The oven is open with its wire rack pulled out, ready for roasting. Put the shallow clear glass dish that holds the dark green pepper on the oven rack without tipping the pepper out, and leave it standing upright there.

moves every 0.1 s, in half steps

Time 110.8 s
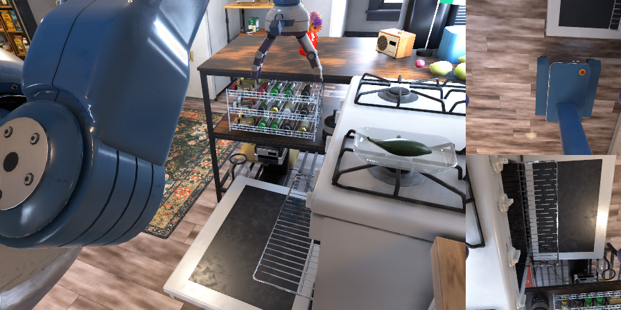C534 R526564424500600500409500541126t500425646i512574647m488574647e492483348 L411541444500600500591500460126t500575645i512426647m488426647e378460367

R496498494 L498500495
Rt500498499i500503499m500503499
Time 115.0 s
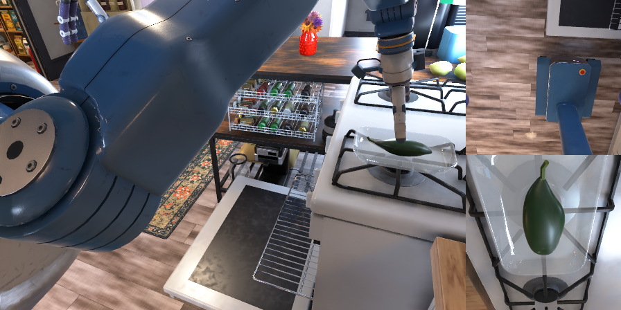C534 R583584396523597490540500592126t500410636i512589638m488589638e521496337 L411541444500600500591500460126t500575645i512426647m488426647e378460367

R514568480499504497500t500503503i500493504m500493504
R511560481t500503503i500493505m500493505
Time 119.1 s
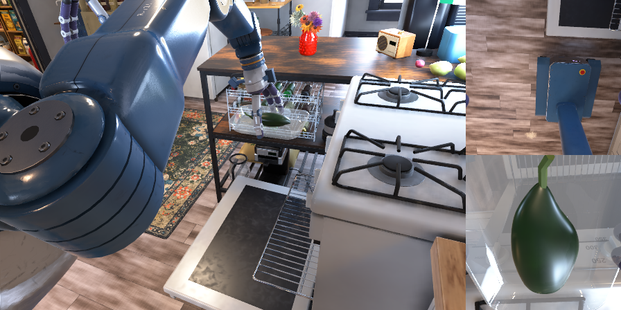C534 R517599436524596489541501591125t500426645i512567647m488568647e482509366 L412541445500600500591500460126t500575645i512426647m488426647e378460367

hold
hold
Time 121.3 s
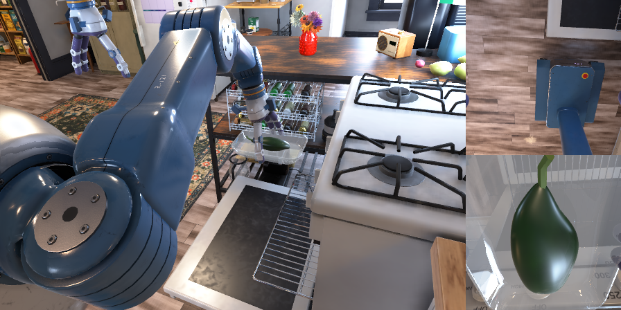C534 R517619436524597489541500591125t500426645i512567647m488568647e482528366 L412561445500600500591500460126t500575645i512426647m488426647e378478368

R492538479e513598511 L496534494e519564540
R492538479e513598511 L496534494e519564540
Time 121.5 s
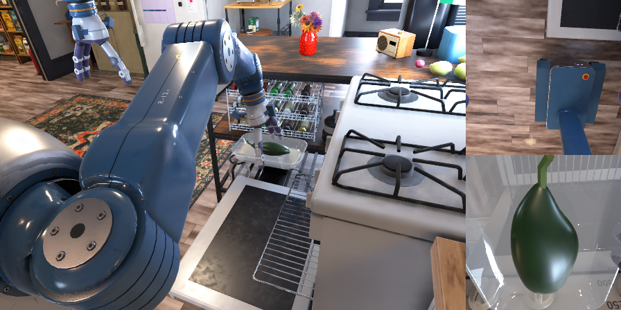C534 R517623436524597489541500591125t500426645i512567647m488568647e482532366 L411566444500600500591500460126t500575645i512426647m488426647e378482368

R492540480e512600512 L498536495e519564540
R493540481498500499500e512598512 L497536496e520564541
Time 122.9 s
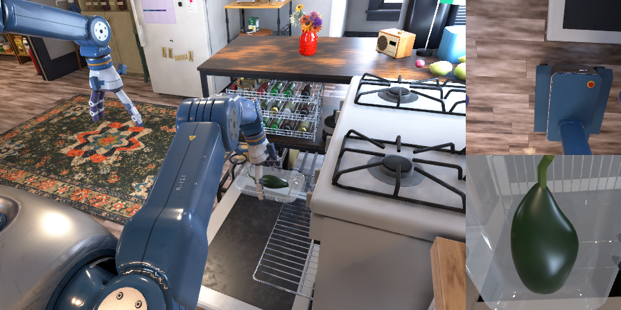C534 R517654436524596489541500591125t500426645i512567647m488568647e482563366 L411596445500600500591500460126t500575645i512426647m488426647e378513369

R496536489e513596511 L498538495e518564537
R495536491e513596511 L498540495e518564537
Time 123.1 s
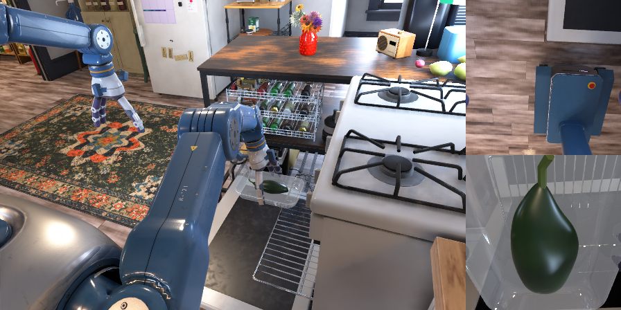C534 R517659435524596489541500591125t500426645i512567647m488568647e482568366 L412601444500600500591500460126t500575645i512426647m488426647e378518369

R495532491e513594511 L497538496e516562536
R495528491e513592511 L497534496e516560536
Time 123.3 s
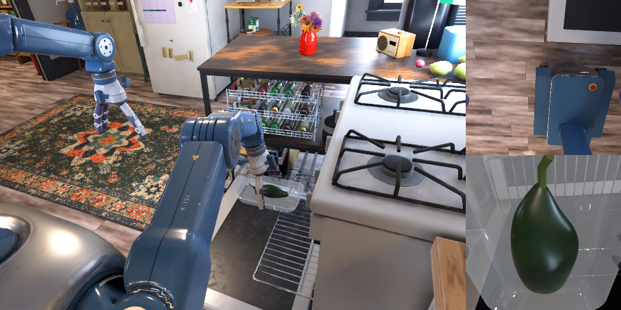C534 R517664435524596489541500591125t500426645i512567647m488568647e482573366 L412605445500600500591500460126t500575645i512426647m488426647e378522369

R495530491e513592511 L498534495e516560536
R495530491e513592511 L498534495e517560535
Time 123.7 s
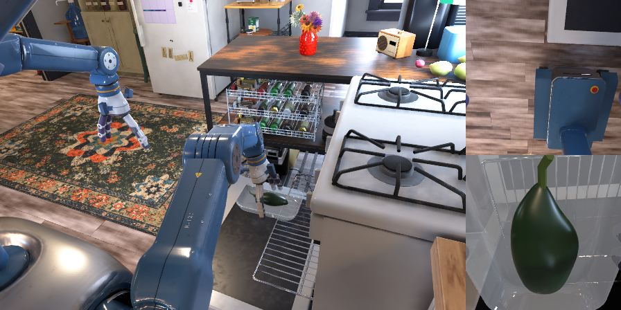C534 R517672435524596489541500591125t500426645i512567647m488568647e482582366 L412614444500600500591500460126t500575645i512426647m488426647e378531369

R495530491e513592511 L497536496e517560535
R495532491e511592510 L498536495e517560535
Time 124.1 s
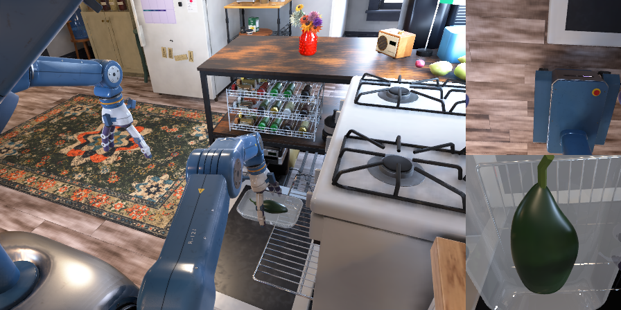C534 R517680435524596489541500591125t500426645i512567647m488568647e482590366 L412622444500600500591500460126t500575645i512426647m488426647e378539369

R495536491e511594510 L497540496e517564535
R496534494e511592510 L497538496e517562535
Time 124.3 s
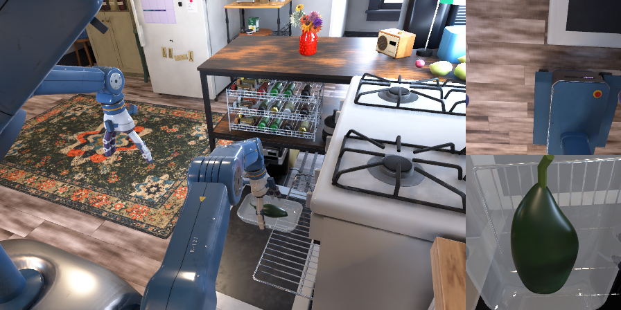C534 R517685435524596489541500591125t500426645i512567647m488568647e482595366 L411627444500600500591500460126t500575645i512426647m488426647e378544369

R496534494e511592510 L497538496e515562534
R495528491e512586508 L497532496e515560534
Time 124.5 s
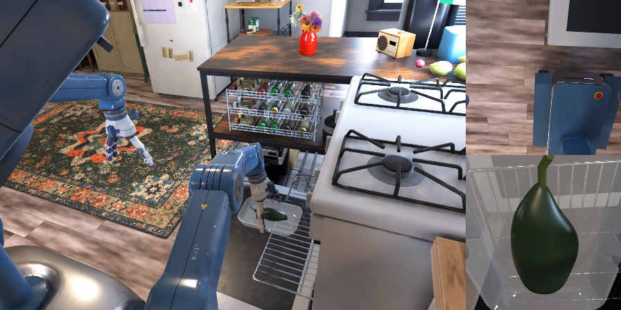C534 R517690436524596489541500591125t500426645i512567647m488568647e482600366 L411631444500600500591500460126t500575645i512426647m488426647e378549369

R496524489e510582507 L498528495e514560531
R495514491e510574507 L498520495e514552531
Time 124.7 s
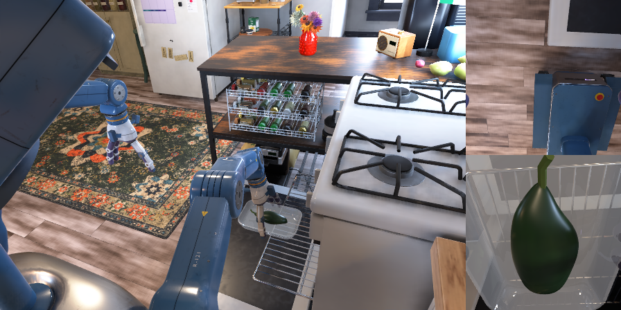C534 R517693435524596489541500591125t500426645i512567647m488568647e482604366 L411634444500600500591500460126t500575645i512426647m488426647e378553369

R495508491e511568510 L497512496e516540532
R496502494 L497506496e515530534
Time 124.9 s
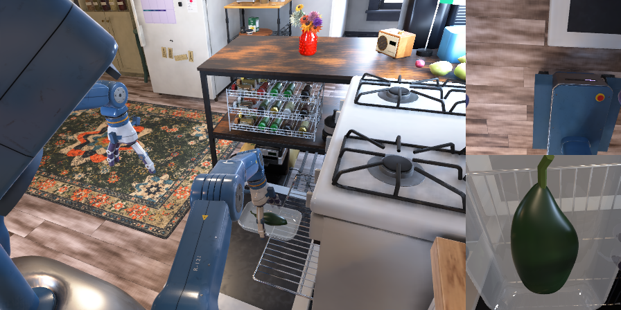C534 R517694436524596489541500591125t500426645i512567647m488568647e482606366 L411635444500600500591500460126t500575645i512426647m488426647e378555369

hold
hold
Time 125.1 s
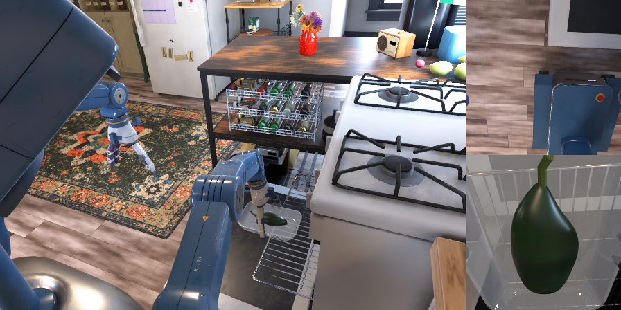C534 R517694436524596489541500591125t500426645i512567647m488568647e482606366 L411636444500600500591500460126t500575645i512426647m488426647e378556369

R495494491
hold
hold
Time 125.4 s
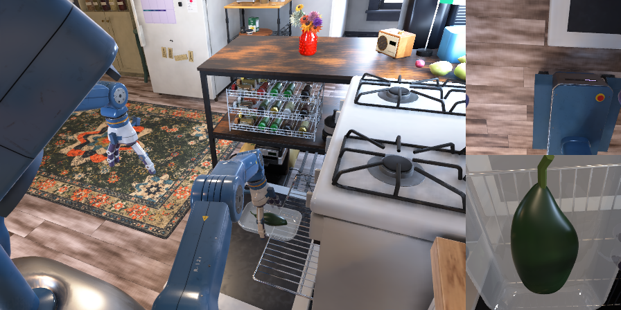C534 R517694436524596489541500591125t500426645i512567647m488568647e482606366 L411636444500600500591500460126t500575645i512426647m488426647e378556369

R498510490502500501500
R503528488
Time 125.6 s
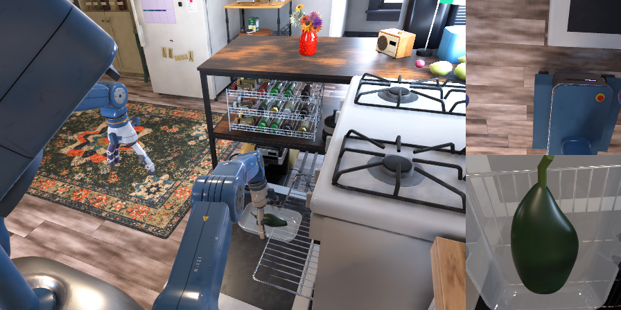C534 R517696435524597489541500591125t500426645i512567647m488568647e483607366 L411636444500600500591500460126t500575645i512426647m488426647e378556369

R524548478
R545560471
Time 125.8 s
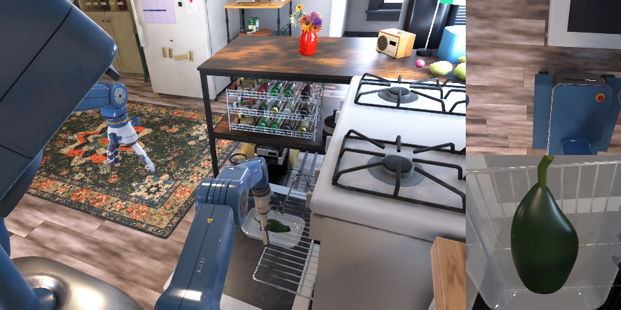C534 R521703434524597489541500591125t500426645i512567647m488568647e485610367 L411636444500600500591500460126t500575645i512426647m488426647e378556369

R565556462
R574542456
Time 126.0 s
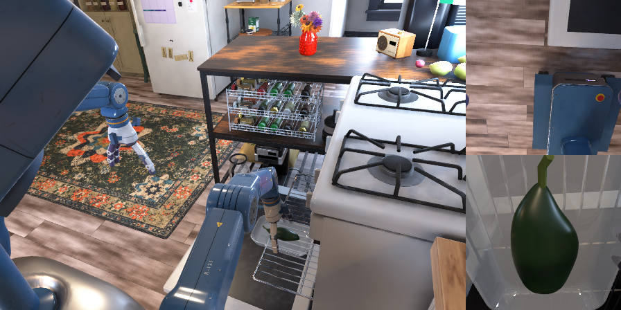C534 R529710430523597489541500591125t500426645i512567647m488568647e489613366 L411636444500600500591500460126t500575645i512426647m488426647e378556369

R575538454502500501500
R569542458
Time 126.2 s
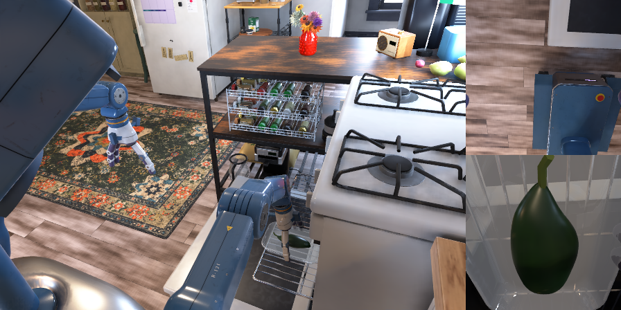C534 R538715426523597490541500591125t500426645i512567647m488568647e495616365 L411636444500600500591500460126t500575645i512426647m488426647e378556369

R549548468
R526546477
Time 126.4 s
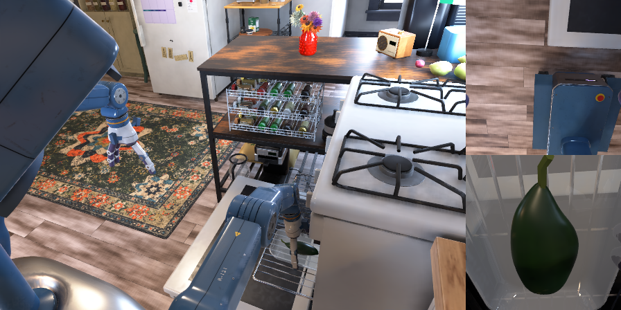C534 R543721424522597489541500591125t500426645i512567647m488568647e499621364 L412636444500600500591500460126t500575645i512426647m488426647e378556369

R509532486
R499516488t500529507m500474504
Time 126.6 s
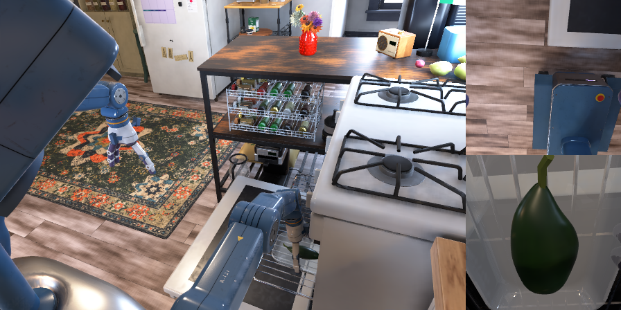C534 R544725424523597489541500591125t500426645i512567647m488568647e500626363 L411636444500600500591500460126t500575645i512426647m488426647e378556369

hold
R494494490
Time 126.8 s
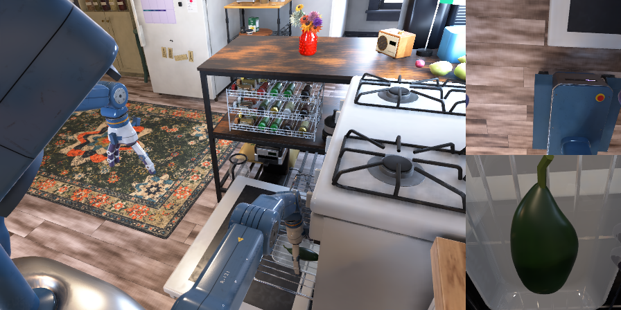C534 R544726424523597490541500591125t500425645i512567647m488568647e500627363 L411636444500600500591500460126t500575645i512426647m488426647e378556369

hold
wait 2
R495490491
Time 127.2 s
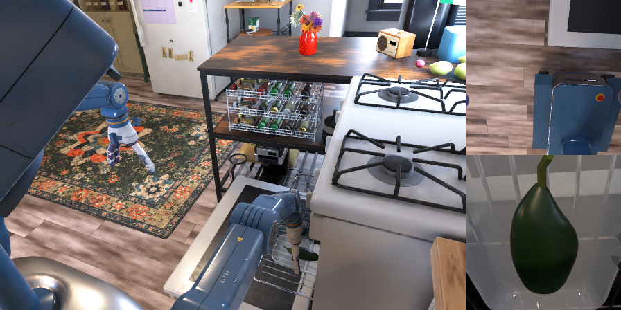C534 R544726424523597490541500591125t500425645i512566647m488567647e500627363 L411636444500600500591500460126t500575645i512426647m488426647e378556369

R495492491
R496498489
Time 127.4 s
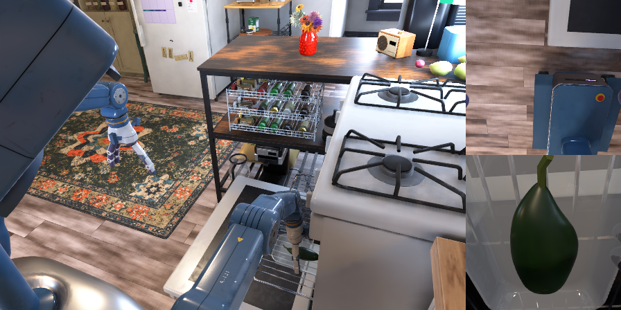C534 R544726424523597490541500591125t500425645i512566647m488567647e500627363 L411636444500600500591500460126t500575645i512426647m488426647e378556369

R494502488
R494502488
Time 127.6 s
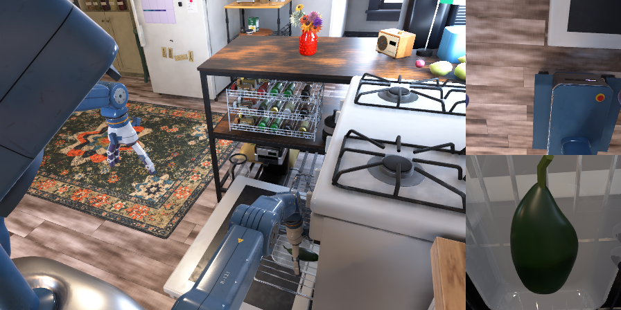C534 R544727424523597490541500591125t500425645i512566647m488567647e500628363 L411636444500600500591500460126t500575645i512426647m488426647e378556369

R494502488
R494502488
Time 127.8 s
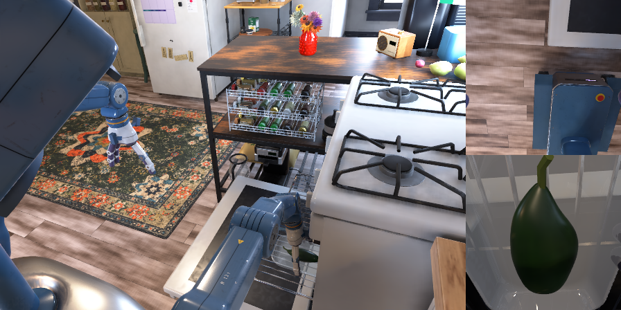C534 R544728424523597489541500591125t500425645i512566647m488567647e500629363 L411636444500600500591500460126t500575645i512426647m488426647e378556369

R494490488 L497500496
hold
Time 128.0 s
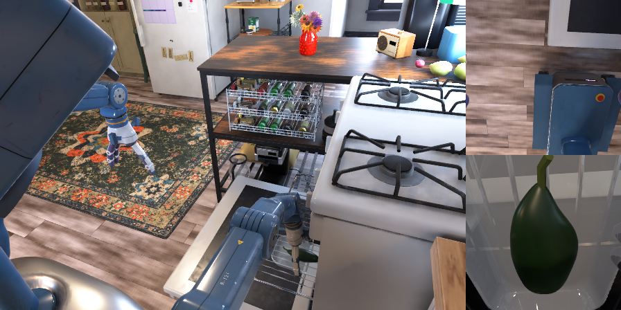C534 R544728423523597489541500591125t500425645i512566647m488567647e500629363 L411636444500600500591500460126t500575645i512426647m488426647e378556369

hold
L498496495
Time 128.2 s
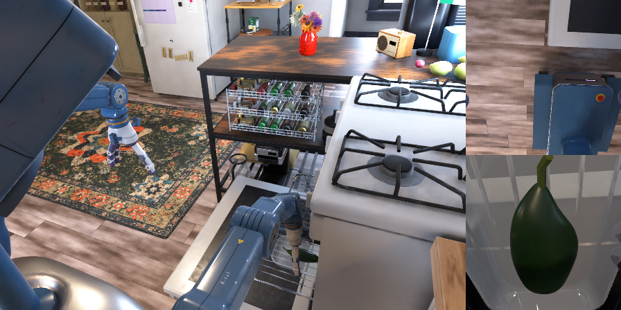C534 R544728424523597489541500591125t500425645i512566647m488567647e500629363 L411636444500600500591500460126t500575645i512426647m488426647e378556369

hold
hold
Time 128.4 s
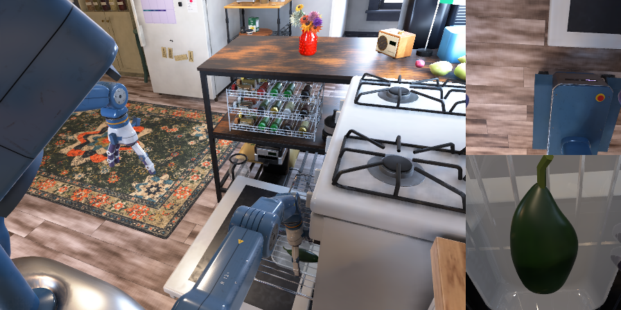C534 R544728424523597490541500591125t500425645i512566647m488567647e500629363 L411636444500600500591500460126t500575645i512426647m488426647e378556369

R495492491t500523507i500483504m500480504
R495496491t500509503i500494502m500492502
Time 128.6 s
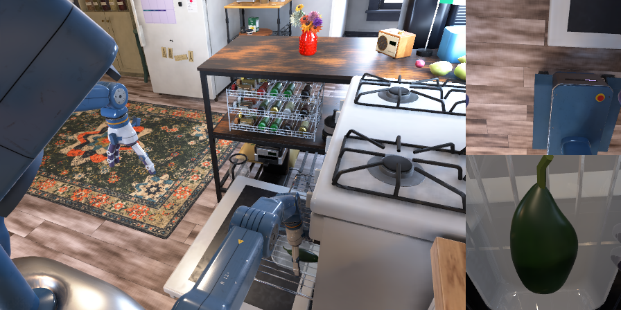C534 R544728424523597489541500591125t500425645i512566647m488567647e500629363 L411636444500600500591500460126t500575645i512426647m488426647e378556369

Rt500499500i500501500m500501500
Rt500498499i500503500m500503500
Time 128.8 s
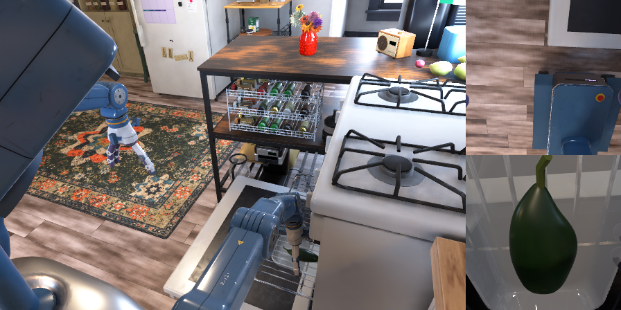C534 R544728424523597490541500591126t500423644i512568647m488568647e500630363 L411636444500600500591500460126t500575645i512426647m488426647e378556369

R493486488t500497498i500504500m500505500
R490476489t500487492i500518492m500517492
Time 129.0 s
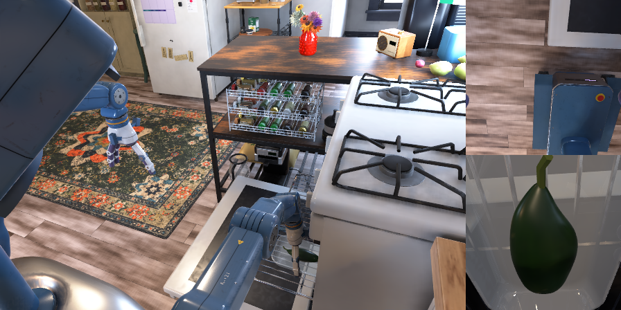C534 R544728424523597490541500591126t500421643i512571646m488571647e500629363 L411636444500600500591500460126t500575645i512426647m488426647e378556369

R487460494t500482486i500526485m500523486
R484444497t500488492i500520488m500517489
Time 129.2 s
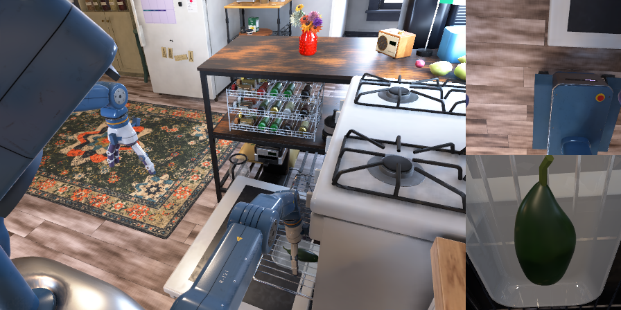C534 R543724424523597490541500591126t500411637i512583641m488583641e500625364 L411636444500600500591500460126t500575645i512426647m488426647e378556369

R474428499i500509494
R466418501t500500501i500501499
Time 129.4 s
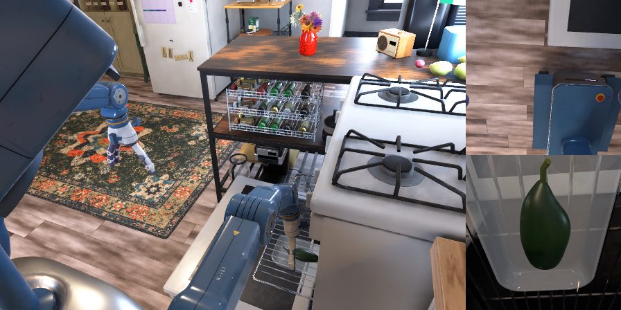C534 R541717425523597490541500591126t500406633i512593635m488591635e498618364 L411636444500600500591500460126t500575645i512426647m488426647e378556369

R459416502
R454418503500500500500t500501500
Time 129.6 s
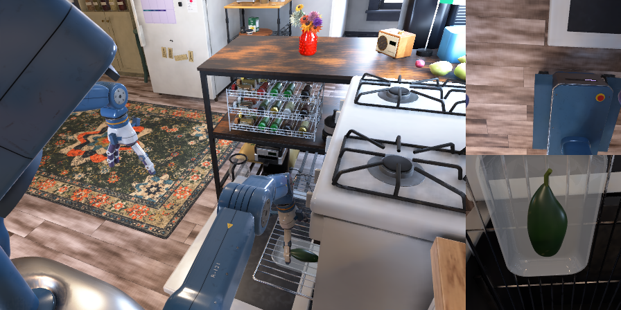C534 R537708426523597490541499591126t500406634i512592635m488592635e495610363 L411636444500600500591500460126t500575645i512426647m488426647e378556369

R450422503
R450432503
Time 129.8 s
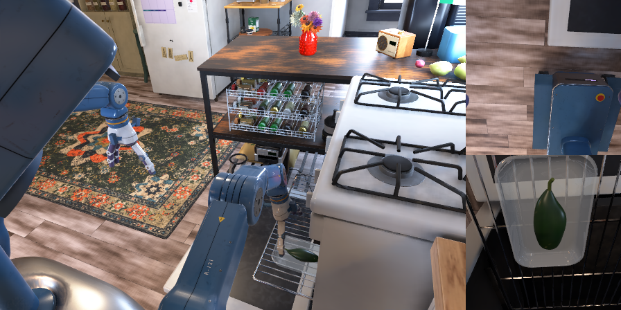C534 R531699426523597490541499591126t500407634i512592635m488592635e491602362 L411636444500600500591500460126t500575645i512426647m488426647e378556369

R462448502
R476468500
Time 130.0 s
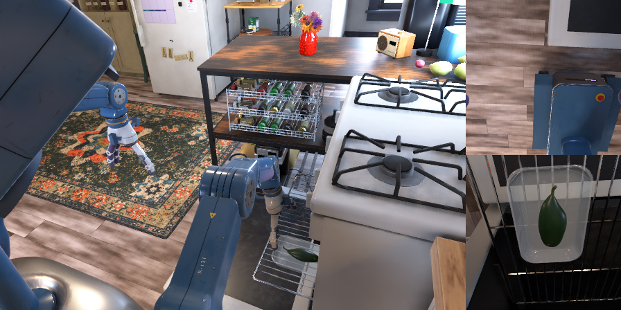C534 R527693427524597490541499591126t500407634i512592635m488592635e488598362 L411636444500600500591500460126t500575645i512426647m488426647e378556369

R488486497
hold
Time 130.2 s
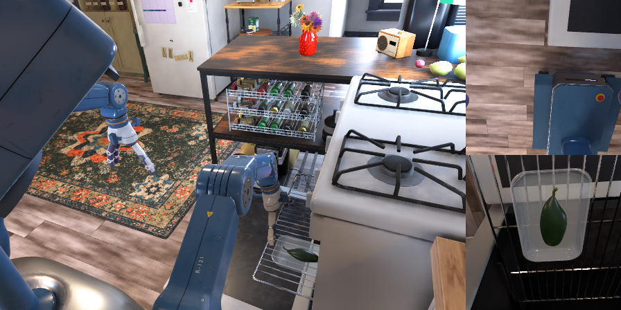C534 R526692427523597490541499591126t500407634i512592635m488592635e487597362 L411636444500600500591500460126t500575645i512426647m488426647e378556369

hold
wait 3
R499498497
